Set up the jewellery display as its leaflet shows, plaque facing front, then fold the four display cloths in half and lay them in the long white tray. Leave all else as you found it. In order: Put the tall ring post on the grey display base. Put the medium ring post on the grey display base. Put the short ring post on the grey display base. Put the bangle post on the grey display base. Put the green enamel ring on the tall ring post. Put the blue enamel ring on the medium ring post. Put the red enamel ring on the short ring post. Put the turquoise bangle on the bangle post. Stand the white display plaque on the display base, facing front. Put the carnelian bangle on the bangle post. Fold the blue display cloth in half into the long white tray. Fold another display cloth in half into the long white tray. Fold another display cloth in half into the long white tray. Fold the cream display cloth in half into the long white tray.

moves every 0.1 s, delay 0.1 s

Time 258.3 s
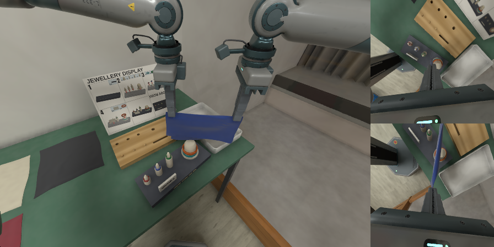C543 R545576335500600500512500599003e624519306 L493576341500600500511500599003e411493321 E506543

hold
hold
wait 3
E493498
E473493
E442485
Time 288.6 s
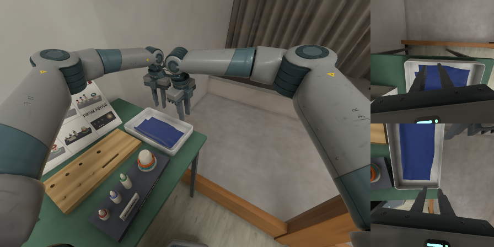C543 R500609377508599511560486579035e570535331 L465619411500600500594500465035e415540342 E507543

R501500499 L500499498
R500504497499499501500 L497501497
R498509496498498501500 L493503496
R497518495497496503500 L486508495
R495524494496495503500 L481511493
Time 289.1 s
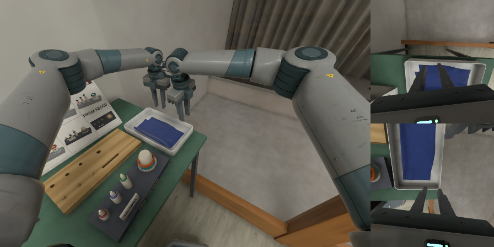C543 R500611377508599510560487579035e570536331 L464620411500600500594500465035e414540342 E507543

R495529493495495504500 L477514492
R494530492494494504500 L477514492
R494529493494494504500 L481515493
R495528494495495504500 L486516495
R497526495e498518501 L492517496
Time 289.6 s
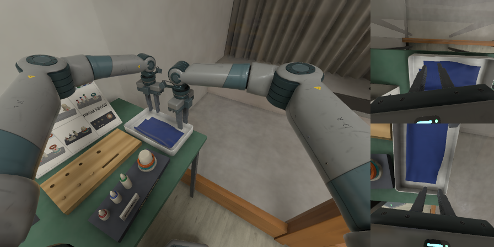C543 R497624374501600502553498585035e570548332 L455627408500600500594500465035e405544339 E507543

R499523497 L497518498
R501521498 L500518498
R501520498 L500518499
R501520499 L501517499
R501519499 L501516499
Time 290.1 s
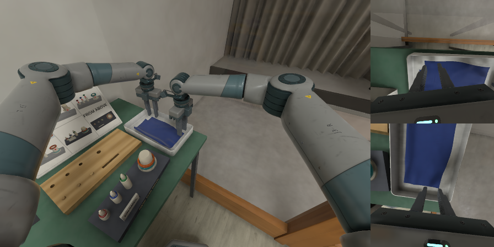C543 R496633374500600500551500586035e570552332 L453634408500600500594500465035e405548339 E507543

R501514499 L501512499
R501510499 L500508498
R500507498 L501505498
R500506498 L501505498
R500505499 L501505499
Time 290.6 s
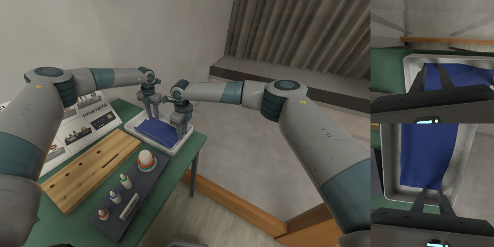C543 R496640374500600500552500586035e570557332 L453640408500600500594500465035e405551340 E507543

R501504499 L501504499
R501503499 L501502499
hold
hold
hold
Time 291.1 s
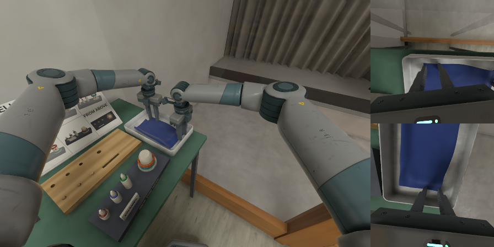C543 R496641374499600500552500586035e569558333 L453641408500600500594500465035e405552340 E507543

R500503498500499500493 L502502499500500500493
R500503497 L503502498
R499503496500500499493 L504502497500500500493
R499503495 L505502497
R499503494499500499494 L505502497500500500493
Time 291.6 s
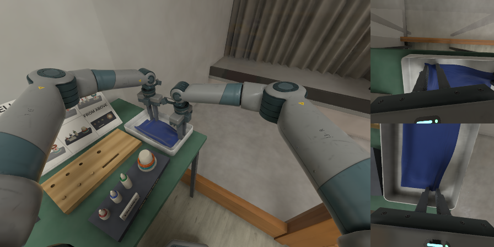C543 R496641374500600501551500586021e569558333 L454641408500600500594500465024e405552341 E507543

R499503494 L505502497
R499503494499500500495 L505502497500500500494
R499503494 L505502497
R499503494500500500497 L504502497500500500497
R499503495 L504502497
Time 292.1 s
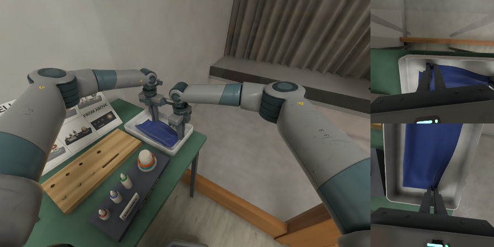C543 R495641372500600500551500586004e569558333 L456641407500600500594500465006e406552341 E507543

R499503496500500500497 L502502498500500501497
hold
hold
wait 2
R501503497499500499504
hold
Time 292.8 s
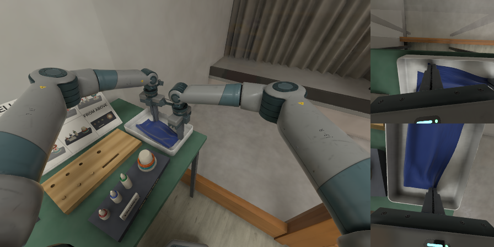C543 R494641371499600501552500586002e569558333 L456641407500600500594500465003e407552341 E507543

hold
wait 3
R501501498 L500500499
R501499497 L500497498
R501497497 L500494498
R501494497 L499491497
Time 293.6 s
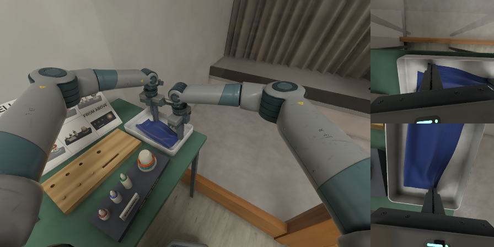C543 R494641371500600500552500586002e569558332 L456641406500600500594500465003e406551341 E507543

R500491496 L499487496
R499488496 L498484495
R498487495e498491501 L498483494
R498486495 L498484494e499490499
R499488495 L498485495
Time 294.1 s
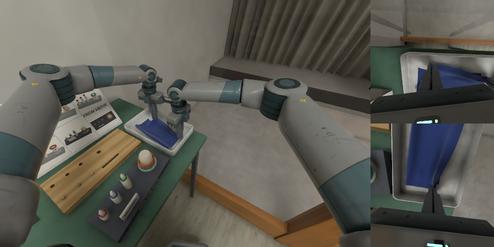C543 R493636370500600500552500586002e569554332 L456635405500600500594500465003e404547339 E507543

R499489496 L498487496
L499491497
hold
hold
hold
hold
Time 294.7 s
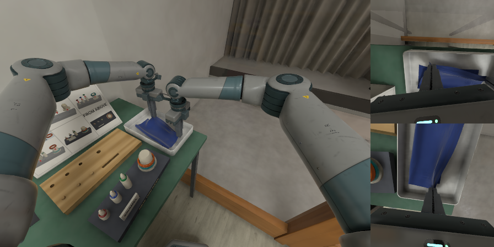C543 R493633369500600500552500586002e569552332 L455631404500600500594500465003e403544339 E507543

R500497497 L499496496
R499495496 L497494493
R497492495 L495490491
R496491494 L494489489
R496491493 L493488489
R496491493 L493489489
